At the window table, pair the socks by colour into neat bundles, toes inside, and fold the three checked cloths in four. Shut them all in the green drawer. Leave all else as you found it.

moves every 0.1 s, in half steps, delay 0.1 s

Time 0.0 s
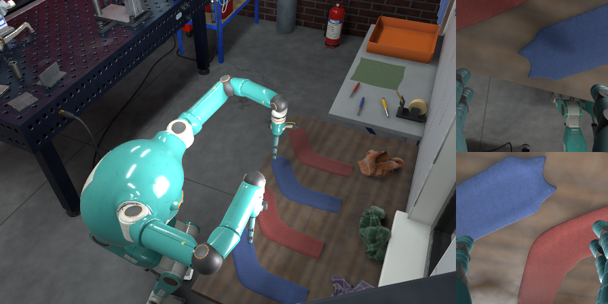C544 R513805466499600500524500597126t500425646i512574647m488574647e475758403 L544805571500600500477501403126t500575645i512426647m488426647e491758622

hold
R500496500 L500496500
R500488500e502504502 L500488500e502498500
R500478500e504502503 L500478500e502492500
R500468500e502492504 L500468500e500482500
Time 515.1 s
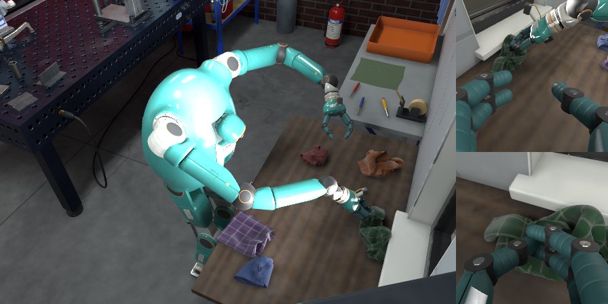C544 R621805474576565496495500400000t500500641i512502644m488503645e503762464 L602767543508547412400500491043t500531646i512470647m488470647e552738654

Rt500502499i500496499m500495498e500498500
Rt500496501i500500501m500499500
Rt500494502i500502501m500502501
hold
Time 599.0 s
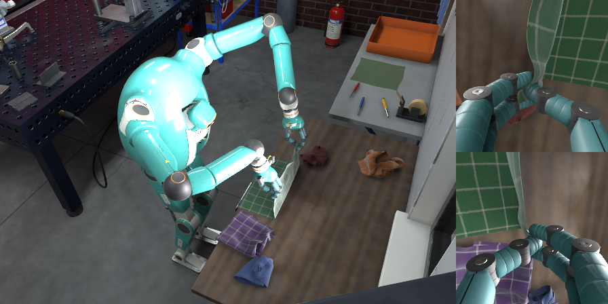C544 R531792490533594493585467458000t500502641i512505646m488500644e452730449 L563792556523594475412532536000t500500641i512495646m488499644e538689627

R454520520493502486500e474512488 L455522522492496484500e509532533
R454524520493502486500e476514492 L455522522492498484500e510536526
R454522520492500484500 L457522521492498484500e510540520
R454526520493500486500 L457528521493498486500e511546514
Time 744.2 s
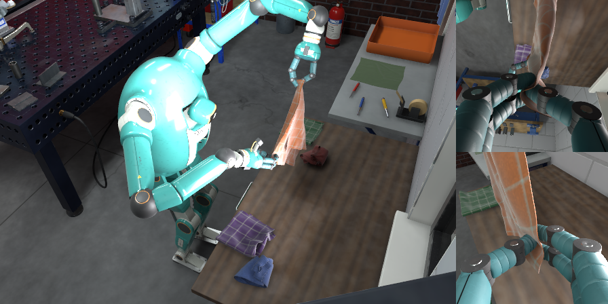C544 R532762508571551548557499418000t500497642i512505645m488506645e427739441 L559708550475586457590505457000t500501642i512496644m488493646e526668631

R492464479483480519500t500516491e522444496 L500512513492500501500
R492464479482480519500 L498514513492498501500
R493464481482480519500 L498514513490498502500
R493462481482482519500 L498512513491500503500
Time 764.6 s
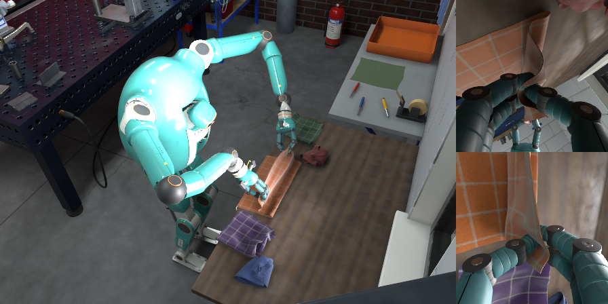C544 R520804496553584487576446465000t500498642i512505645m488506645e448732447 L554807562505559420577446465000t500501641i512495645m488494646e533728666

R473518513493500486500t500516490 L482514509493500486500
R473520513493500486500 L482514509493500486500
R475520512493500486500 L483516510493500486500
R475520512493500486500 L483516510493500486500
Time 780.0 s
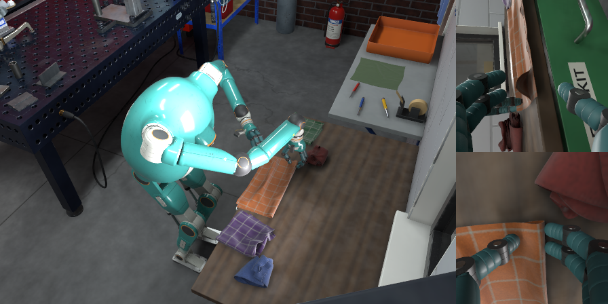C544 R562821557503600499589497455027t500478645i512522647m488522647e502773513 L524821579534528410490596526057t500538645i512464647m488464647e478783698

R496506502t500506498i500494498m500494498
R495506503t500501500i500498500m500498500
Rt500508497i500493498m500493498
R496504500t500516494i500487496m500488496
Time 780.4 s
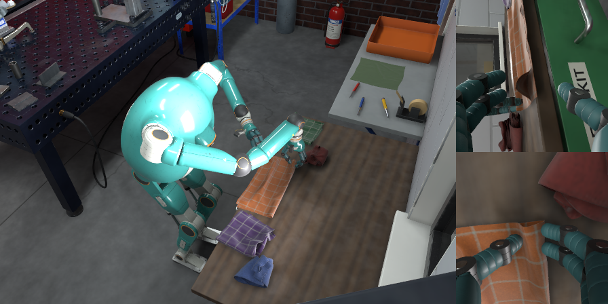C544 R561821558504600499589496455020t500482644i512518646m488518646e502774513 L524821579534528410490596526057t500538645i512464647m488464647e478783698

R494504501t500521490i500483493m500483493
Rt500517493i500486495m500486495
R496500502t500511496i500490497m500489497
R495500503
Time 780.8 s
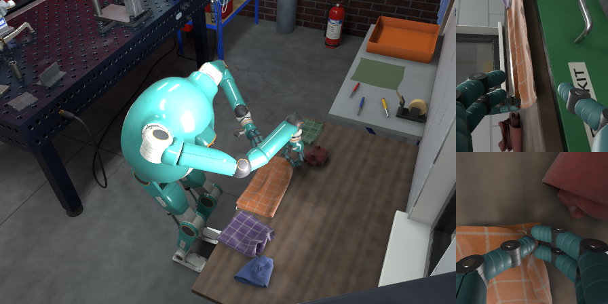C544 R560821558504600499589496455000t500495639i512507643m488508642e501775512 L525821579534528410490596526057t500538645i512464647m488464647e478783698

Rt500511495i500489496m500489496
R497500504t500512494i500488495m500488495
R497502504
R495502503
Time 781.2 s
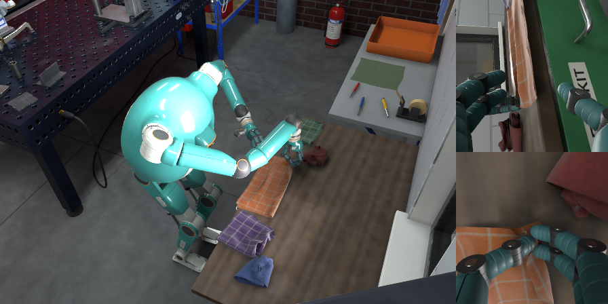C544 R560821558504600499589496455000t500495640i512507644m488507644e501775512 L525821579534528410490596526057t500538645i512464647m488464647e478783698

Rt500513494i500488495m500488495
R498500501
Rm500487494
Rt500514493i500487494
Rm500486494
Ri500486494
R500502500
Rt500514492
Rt500515492i500486493m500485493
hold
R496502502
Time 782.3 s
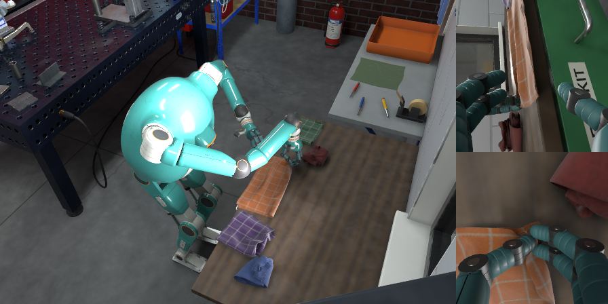C544 R559821559504600499589496455000t500496642i512506645m488507645e501776512 L525821579534528410490596526057t500538645i512464647m488464647e478783698

R495500503
R491498504i500485493
R488498503
R488498503
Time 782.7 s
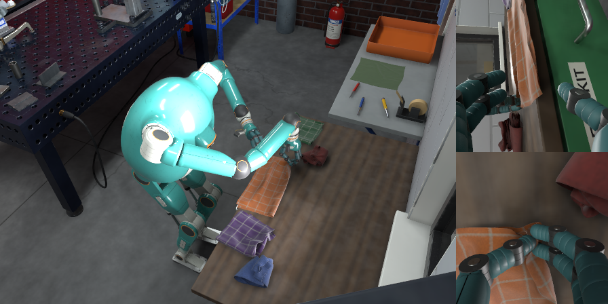C544 R557821560504600499589496455000t500496642i512506645m488507645e501777512 L525821579534528410490596526057t500538645i512464647m488464647e478783698

R489496505
R491496504
R493498503
Rt500516491
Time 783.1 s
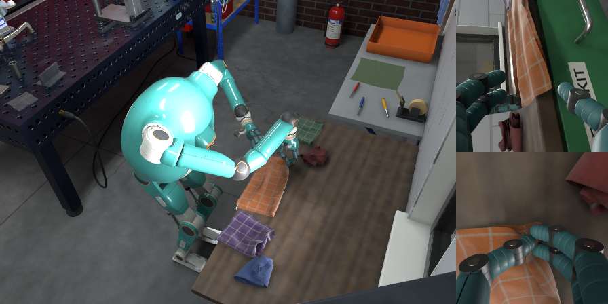C544 R555820560504600499589496455000t500496642i512506645m488507645e500778511 L525821579534528410490596526057t500538645i512464647m488464647e478783698

hold
hold
hold
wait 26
L503504496
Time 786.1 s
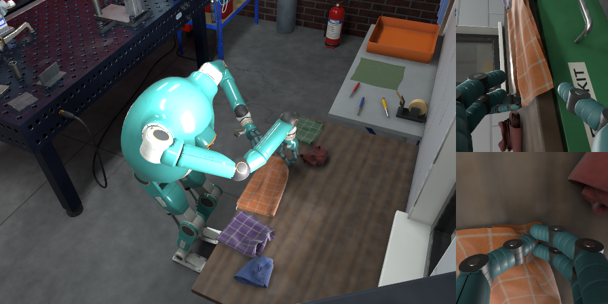C544 R555820560504600499589496455000t500496642i512506645m488507645e500778511 L525821579534528410490596526057t500538645i512464647m488464647e478783698

L504508494497502499500t500499500
L506512490
L510514489495502498500i500501500m500501500
L511512486495504498500
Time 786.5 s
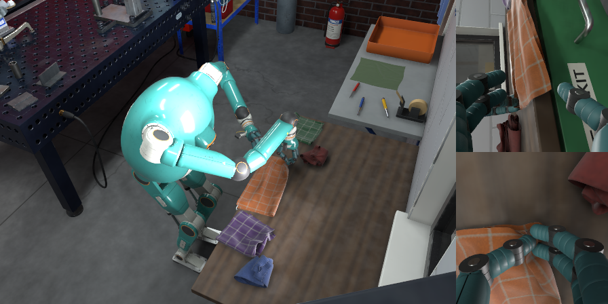C544 R555820560504600499589496455000t500496642i512506645m488507645e500778511 L526823578533526409491597524057t500537645i512464647m488464647e479785697

L512508483497504499500t500499500
L513504481498504501500
L514502482498504501500
L508500485
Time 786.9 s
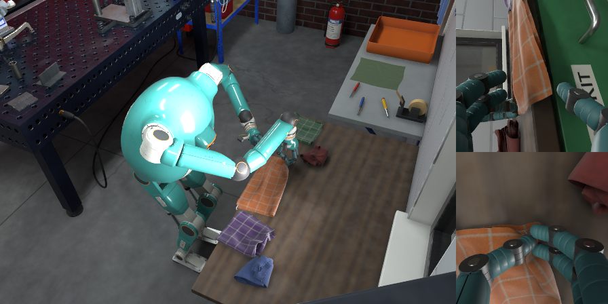C544 R555820560504600499589496455000t500496642i512506645m488507645e500778511 L528825574530523408492597522055t500537646i512464647m488464647e484788694

L506500490499502498500
L504500494
hold
hold
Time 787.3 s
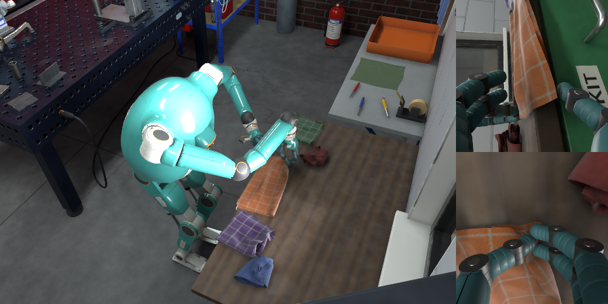C544 R555820560504600499589496455000t500496642i512506645m488507645e500778511 L530825572529522407493597521055t500536646i512464647m488464647e487789693

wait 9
L500498500t500499500i500502500m500502500
L501496502t500496499i500504499m500504499
L501496502t500497500i500504500m500504500
L500494500t500493499i500505499m500505499
L500494500t500498500i500503500m500503500
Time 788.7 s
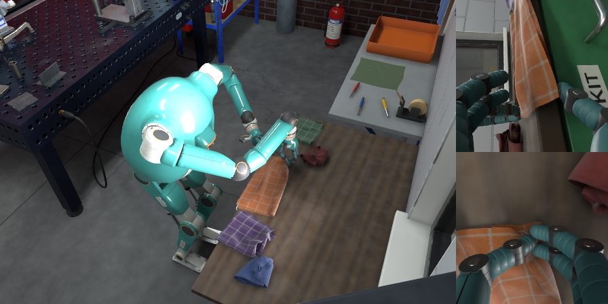C544 R555820560504600499589496455000t500496642i512506645m488507645e500778511 L530824572529522407493597521050t500534645i512467646m488467646e487789693

L500494500t500495499i500504499m500504499
L500494500t500488497i500510498m500510498
L500494500501500502500t500496501i500504501m500504501
L500494500503500501500t500497500i500503500m500503500
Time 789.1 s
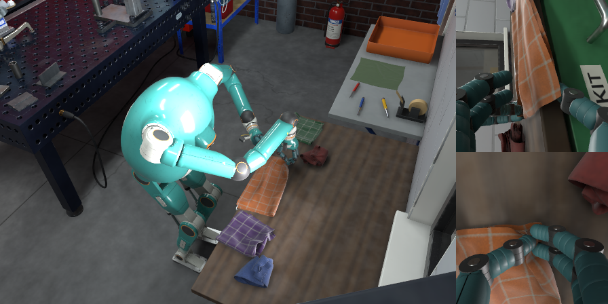C544 R555820560504600499589496455000t500496642i512506645m488507645e500778511 L530823572529522407493597521038t500527644i512472646m488473646e488788693

L501494502t500493499i500507499m500507499
L501496502503500501500t500499500i500501500m500501500
L500496500t500494499i500505499m500505499
L500496500503500501500t500502501i500499501m500499501
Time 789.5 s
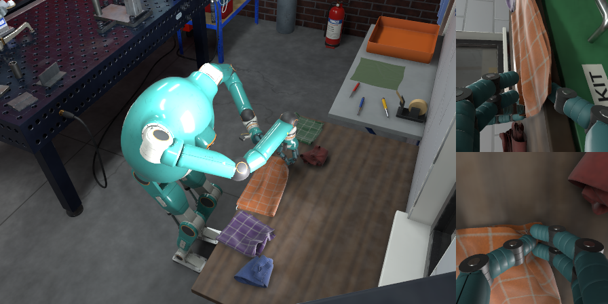C544 R555820560504600499589496455000t500496642i512506645m488507645e500778511 L530822572529524407492597523025t500521644i512479645m488479645e488787694

L500496500t500495499i500504499m500504499
L500496500503500501500t500500502i500501501m500500501
L500496500503500501500t500499500i500501500m500501500
L500498500504500500500t500492498i500507499m500507499
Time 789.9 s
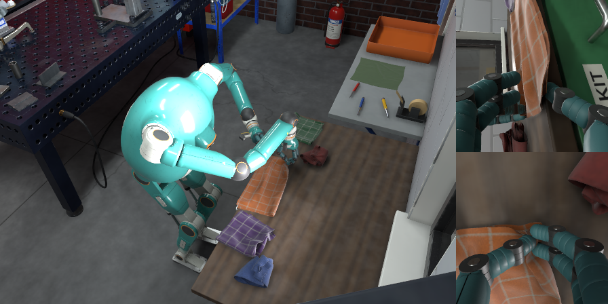C544 R555820560504600499589496455000t500496642i512506645m488507645e500778511 L530821572529526408492597525021t500519644i512480645m488480645e489786694

L498498501504500500500t500497501i500503501m500503501
L498498501504500503500i500503501m500503501
L500498500504500503500t500500502i500502501m500502501
Lt500496499i500504499m500504499
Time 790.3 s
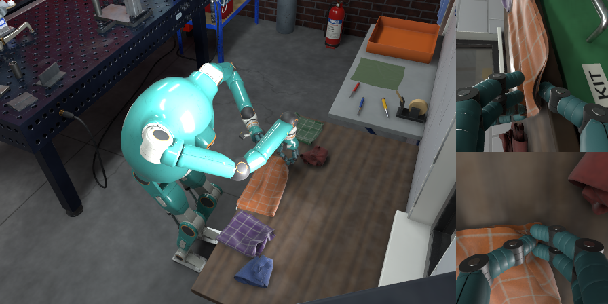C544 R555820560504600499589496455000t500496642i512506645m488507645e500778511 L529821572529529409491596528015t500516645i512484646m488483646e490785694

L501498502503500501500t500499500i500502500m500502500
Lt500495498i500503499m500503499
L500500500t500502501i500500501m500500501
hold
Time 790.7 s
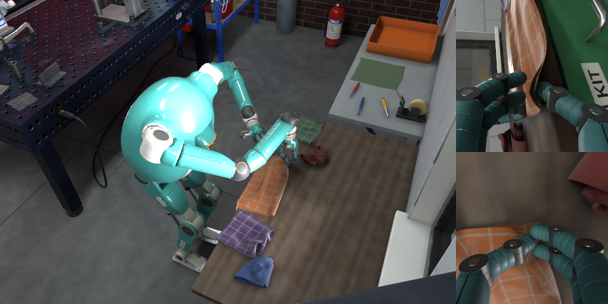C544 R555820560504600499589496455000t500496642i512506645m488507645e500778511 L530820573528531409490595529010t500513645i512486646m488486646e491784694

Lt500503501
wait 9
Lt500499499i500502499m500502499
L500502500t500495498i500504498m500504498
Lt500499500i500501500m500501500
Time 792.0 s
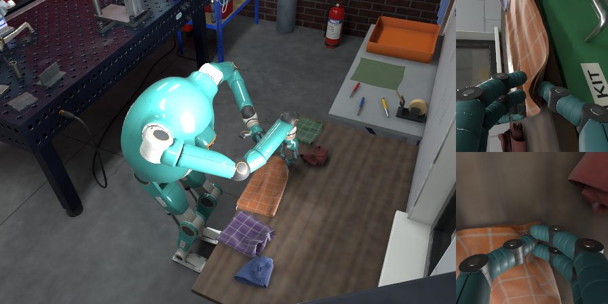C544 R555820560504600499589496455000t500496642i512506645m488507645e500778511 L530820573528531409490595529011t500515645i512487647m488487646e491784694

L498502501t500494498i500505498m500505498
Lt500488494i500510496m500510496
Lt500482491i500515494m500515494
L501500502t500504503i500497502m500496502
